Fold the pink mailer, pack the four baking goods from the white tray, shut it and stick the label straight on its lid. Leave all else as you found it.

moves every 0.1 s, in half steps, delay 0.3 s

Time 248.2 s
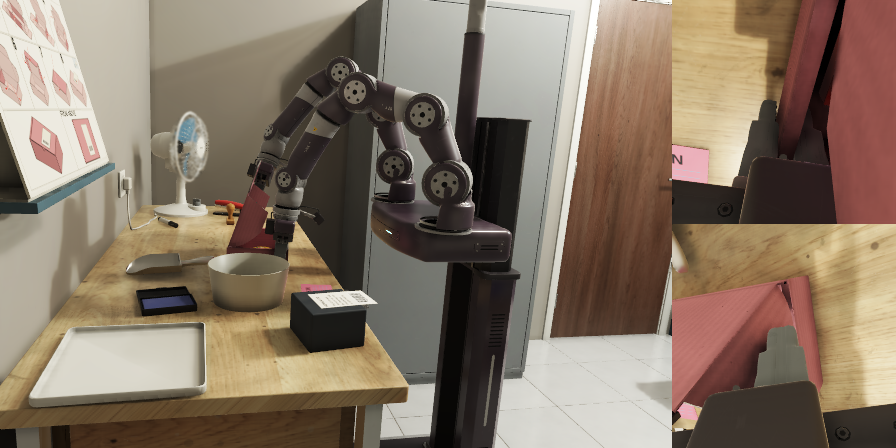C511 R446567637476591465490533594000e509465649 L471596582490599498488501599014e517483568

R453490437514500508500
R440492445512500507500
R448494463509500505500
R473496481
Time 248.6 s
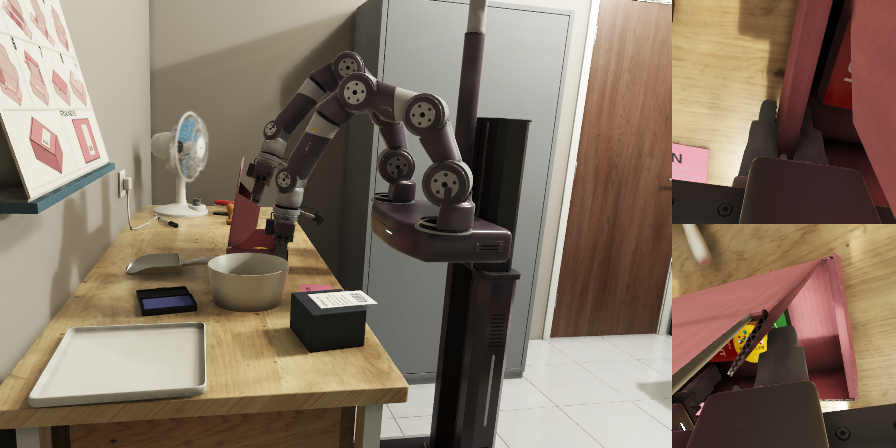C511 R445565624474593472490526596000e509464642 L471596582489599497486502599013e517483569

R511498506497500501500
R551500534491500496500
R567504560485500494500
R560510578481498493500 L503506499498502499500
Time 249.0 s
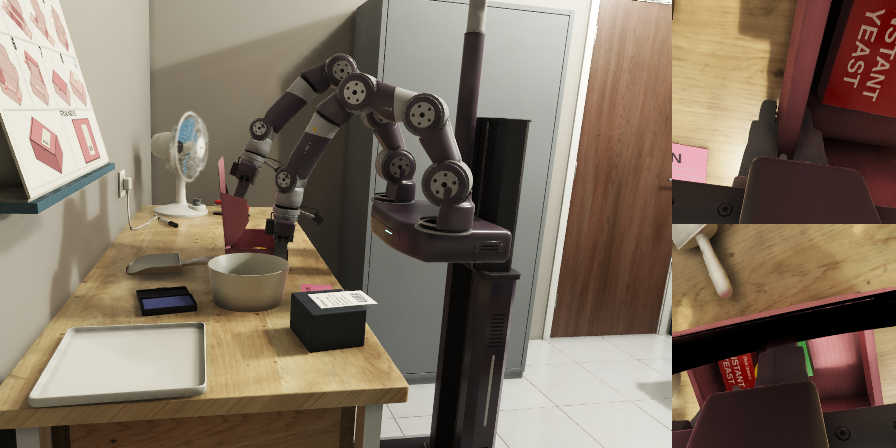C511 R435564616471593479490519598000e504466637 L471596582489599497486501599013e517483569

R532512589484498492500
R504508596488498493500
R490502576493500497500
R493500540
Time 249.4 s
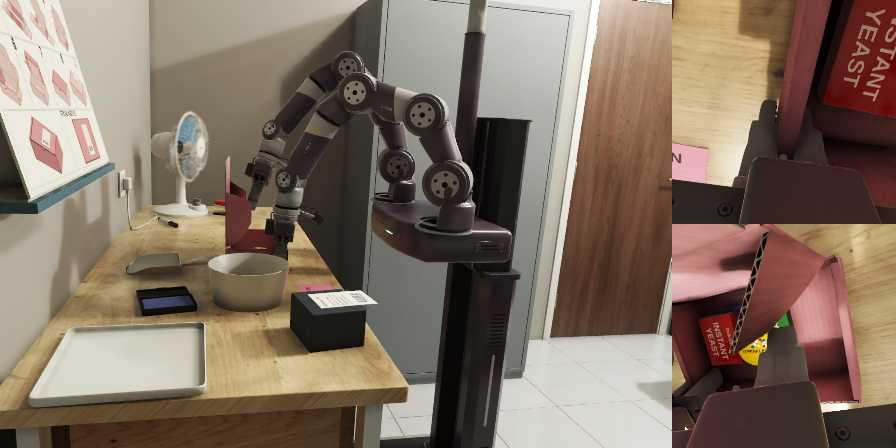C511 R446565627474592470490528595000e510464644 L471596582490599497486501599013e517483569

hold
hold
hold
hold
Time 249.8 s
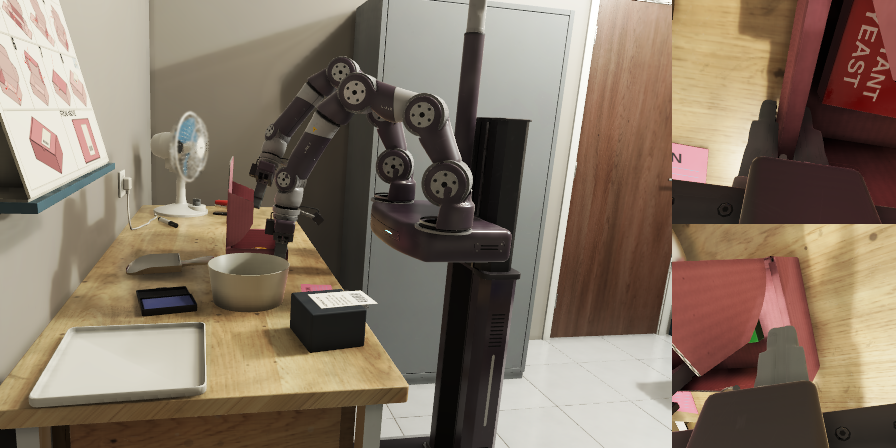C511 R446566642477590464490535593000e507466652 L471596582490599497486502599013e517483569

L503500499498500499516
L500492500496498500500
L498462499496496505500
L497430501499498513500
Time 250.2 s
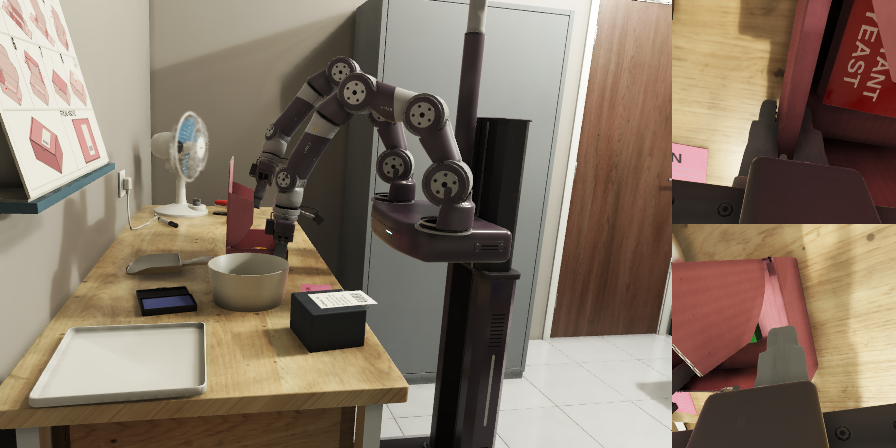C511 R446567642477590464490534593000e507466652 L471596582490599497486502599013e517483569

R504496500500500500500 L501416498501504515500
L502420494502518516500
L499444487506544513500
L497472480508568507500
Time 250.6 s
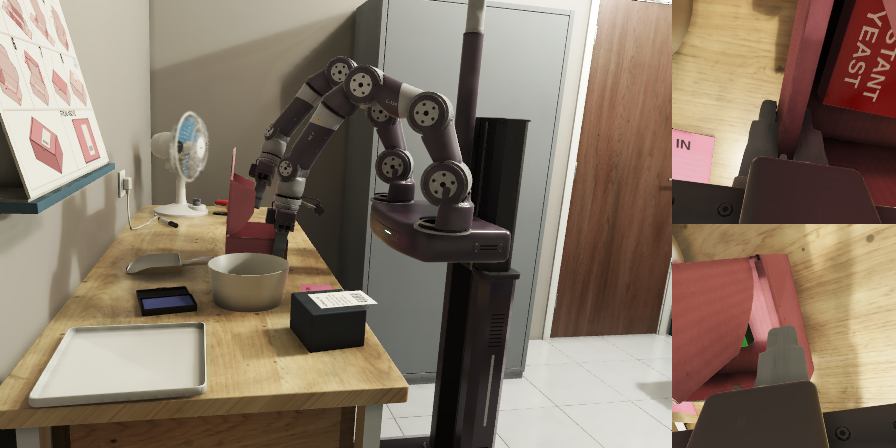C511 R446567642477591464490534593000e507466652 L470585582483599495485502599017e524476568

R501500498 L494486476509580505500
L494488476509584505500
L491490479509586510500
L487490482511584515500
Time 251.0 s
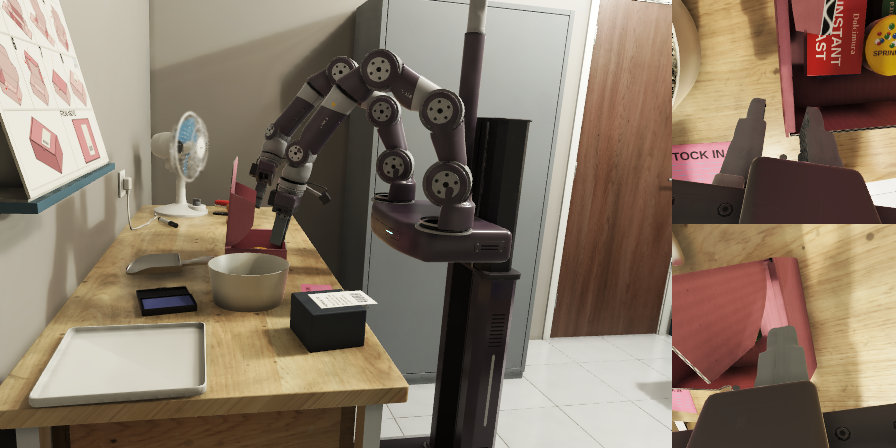C511 R446566642477591464490534593000e507466653 L470577579478597510527496596029e529470561

L482494487514582518500
L478494490516582519500
L478496490516582521500
L481496488516578521500
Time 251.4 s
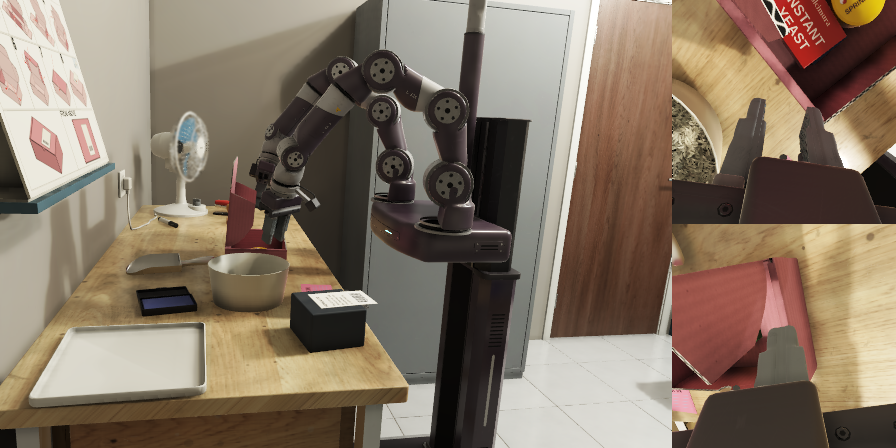C511 R446566642477591464490534593000e507466653 L466575575482593530577494564029e528473554

L490498492510550514500
L497498497504520506500
hold
hold
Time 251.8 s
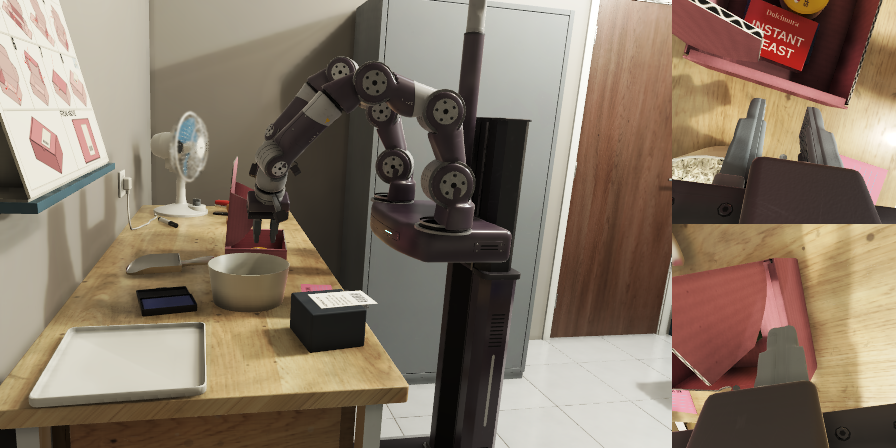C511 R446567642477591464490534593000e507466653 L462575573490588547598501519029e522480548

L501510509500500500540
L499520519500502500540
L498526523500502500521
L497524520499502502500
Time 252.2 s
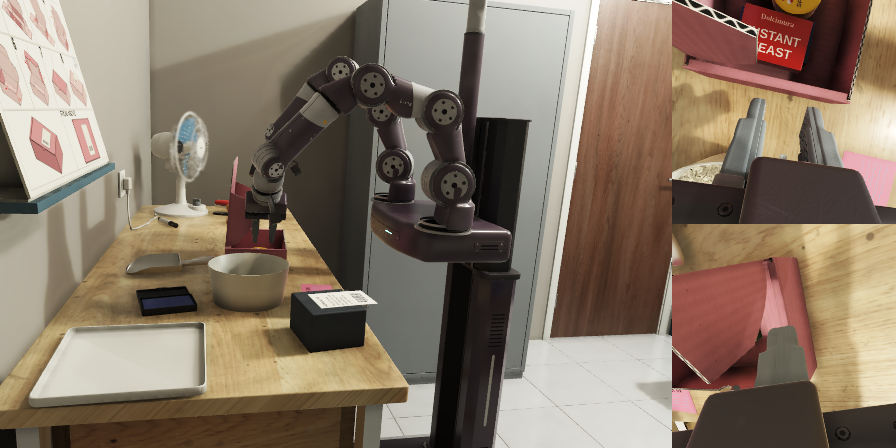C511 R446566642477591464490534593000e507466653 L462576574491587548599501517049e521480548

L499522515
L502520511
L501520509500500500500
L500518506
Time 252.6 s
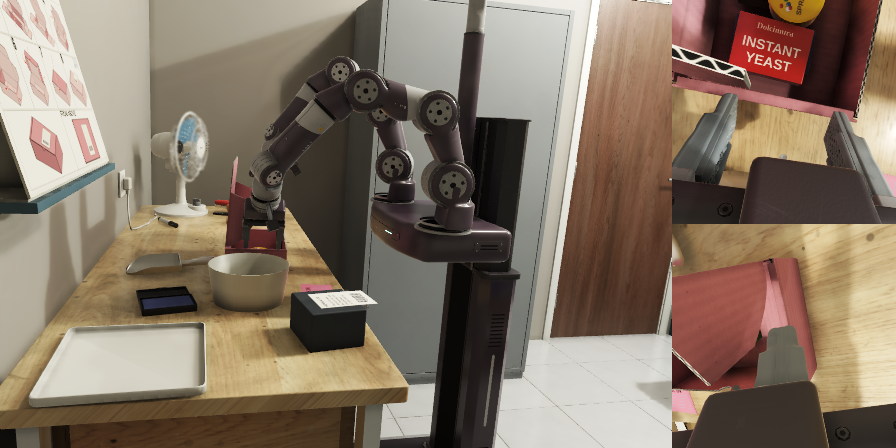C511 R446567642477591464490534593000e507466652 L461581578491587548599501515070e518484550

L501514503
L501514503
hold
hold
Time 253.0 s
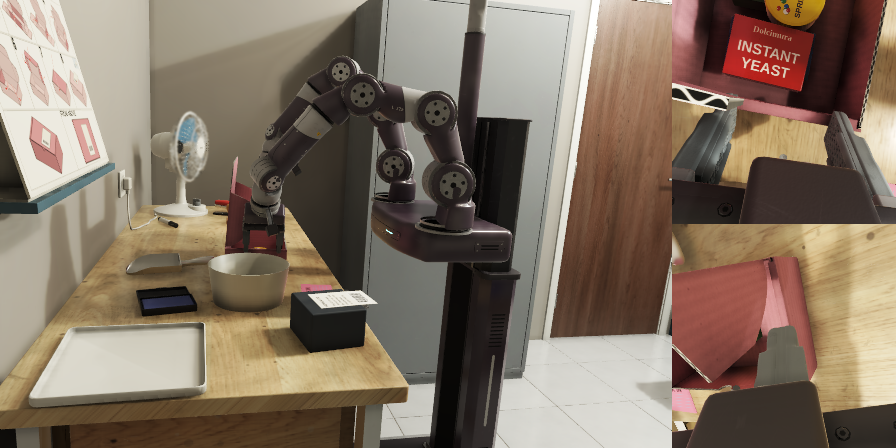C511 R446566642477591464490534593000e507466652 L461583579492587548599501515070e517485551

R484458492516500508500 L500516506
R467418485533500515500 L499520508
R458396480540500519500
R455400478538500519500
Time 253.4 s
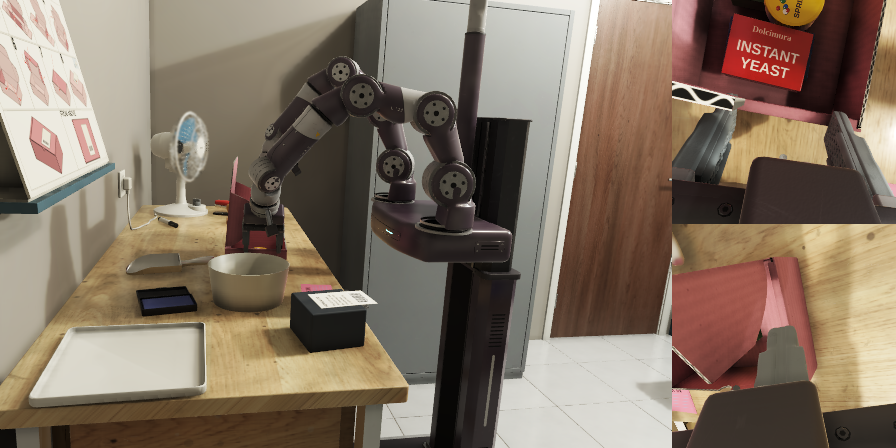C511 R446566642477591465490534594000e507466652 L461583579493587549599500515070e517485551

R439410479531500514500
R428422475521502508500
R430440460511502504500
R442458439
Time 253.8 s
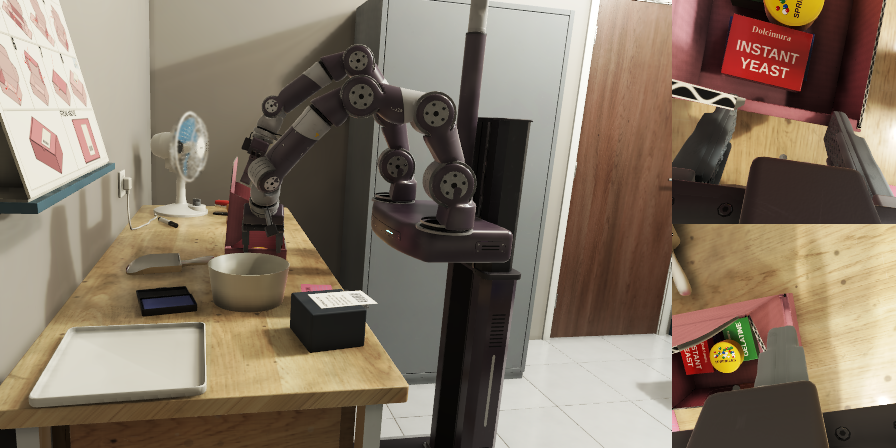C511 R437546638465593490487506599000e516459644 L461583580493587549599499515070e516486551

R472480417 L502520507
R507498402
R555516412498500495500
R588512437500500496500
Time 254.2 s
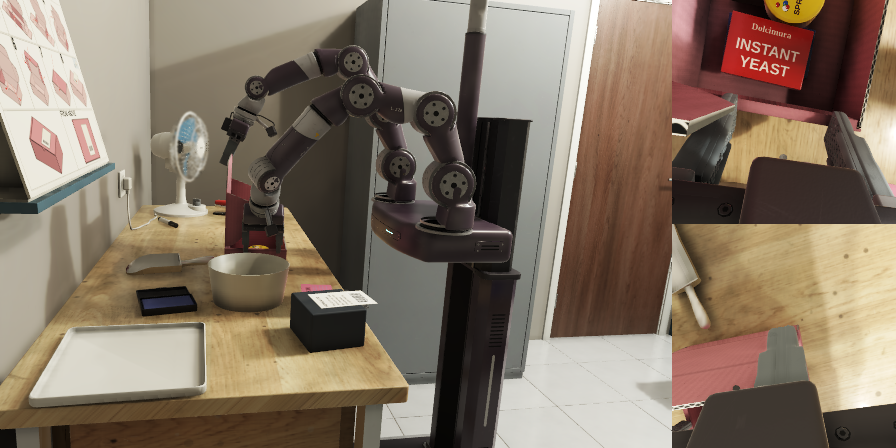C511 R424532626462592498488498599000e511461638 L461583579492587548599500516070e517485551

R620530456501498487500
R621534469500498483500
R616534476501500481500
R612544474502500477500
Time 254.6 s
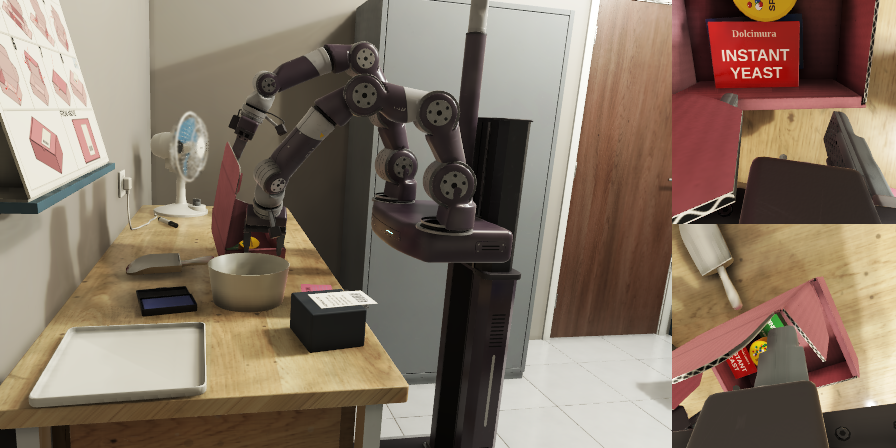C511 R440534612464593498489498599000e521457634 L461584580488587548599504517069e518485551

R607558472502500477500
R601570472502500477500
R592582471502500477500
R579590472502500479500
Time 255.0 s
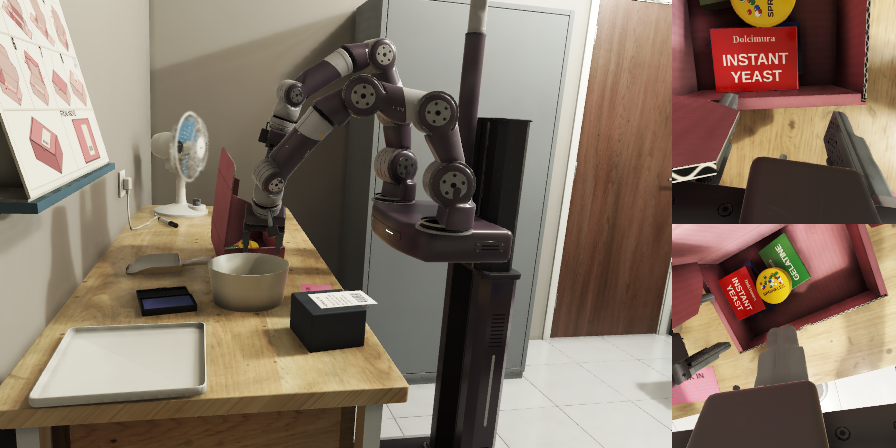C511 R462543606476597499488498599000e530454634 L461584581489587548599504515070e517486551

R567600476502500479500
R557606481502500479500e451528454
R543606489500500483500e443536453
R532604495499500487500e442542455
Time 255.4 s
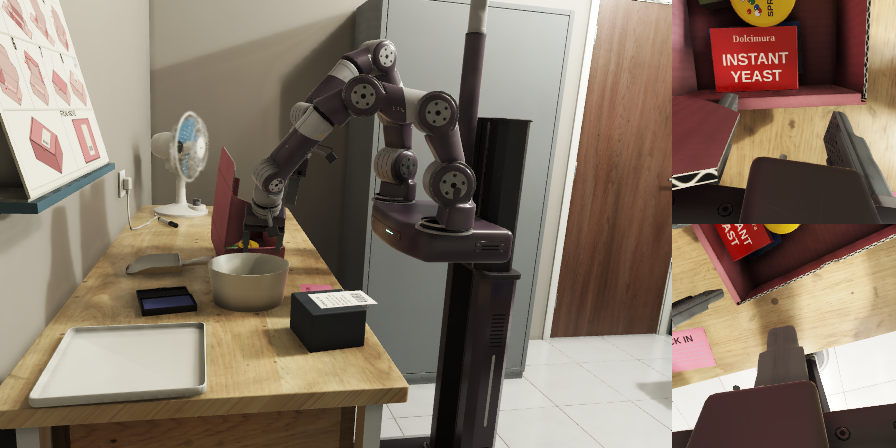C511 R478561600489599501488497599000e527457628 L461584581489587548599504515070e517486551

R525602501500500489500e445550458
R519594505501500492500e448552461
R513584505e452550469
R505570504e459544472
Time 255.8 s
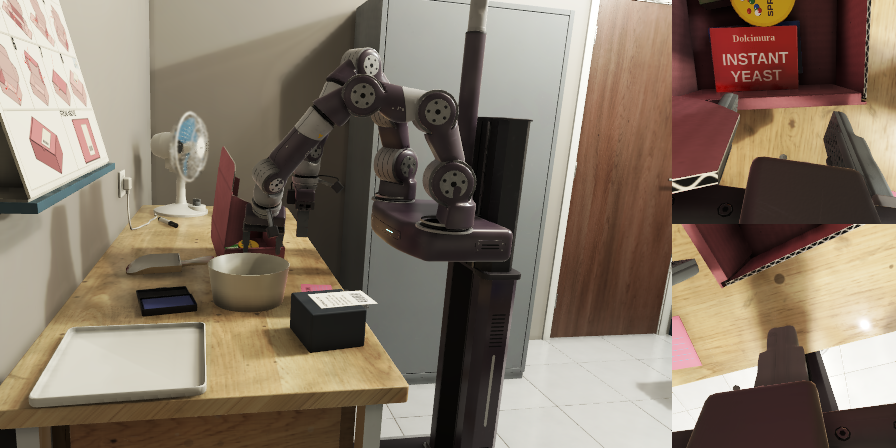C511 R485582598499600502487497599000e515466618 L461584580489587548599504515070e517485551

R501542503
R501516503
hold
hold
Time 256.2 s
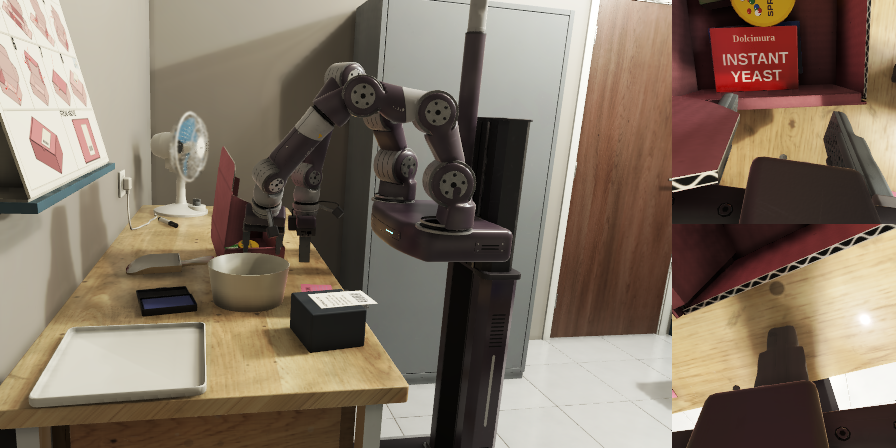C511 R486596599501600503487497599000e507475612 L461584581489587548599504515069e517485551

R500500500
hold
hold
hold
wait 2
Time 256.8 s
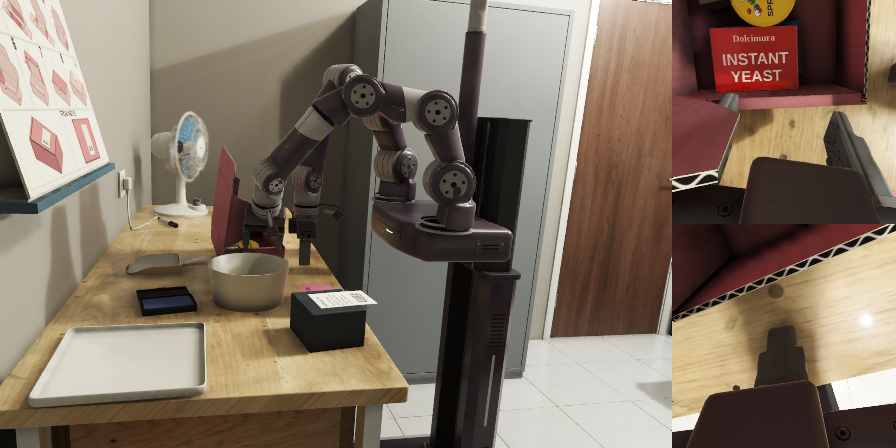C511 R487597599500600502487498599000e507475612 L461584581489587548599504515070e517485551

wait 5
R498500499
hold
R498500499
hold
hold
R497460507500500500530 L504510501
R494422517503500499500 L500506504
R479412533501496503500 L499504508
R464428550500490504500 L499502508
R448446564499484508500 L499502508
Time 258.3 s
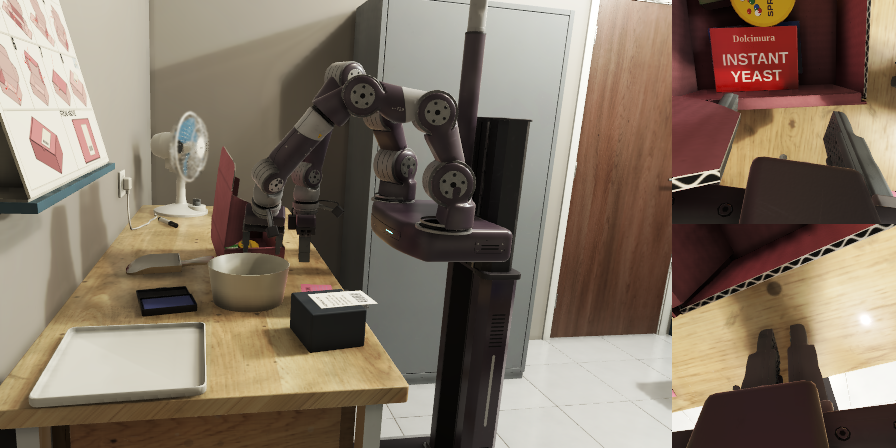C511 R486591600501600503487498599026e508473614 L461584581489587548599504515069e517485551

R441458570498482510500 L500500506
R440464573496480511500 L499496508
R439466575496480511500 L502494507
R435472576498484512500 L509482505
